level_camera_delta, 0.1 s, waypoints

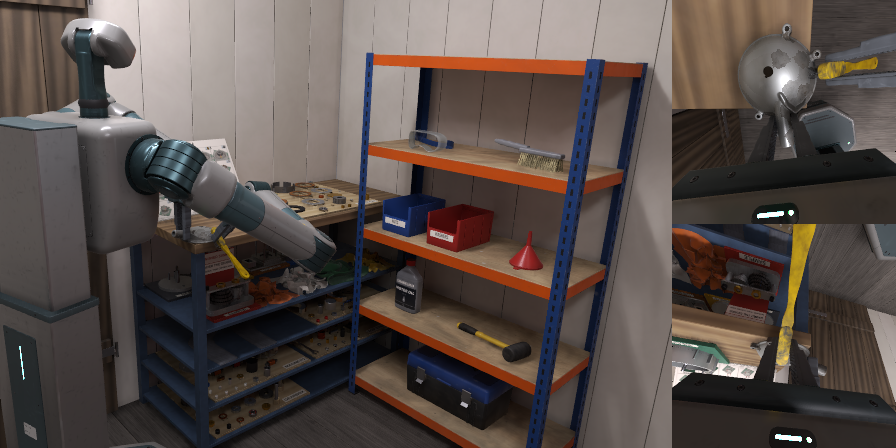R -369 585 1815, -55 70 44, -62 0 -78, 21. L -487 584 1813, -1 100 0, 78 1 -62, 26. Base. Camera 1470, 1 28 96, 100 -4 0

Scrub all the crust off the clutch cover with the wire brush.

R482483513500502500479 L501500499499502499475 B500500500
